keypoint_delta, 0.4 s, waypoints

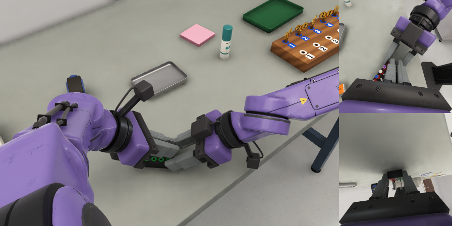R -2 551 380, -77 64 6, -8 0 -100, 39. L -12 512 371, 65 71 28, 40 0 -92, 8. Camera 574, -2 74 67, 100 2 0

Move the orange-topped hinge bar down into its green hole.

R500500500500500490501500509 L500501500506500486494500514
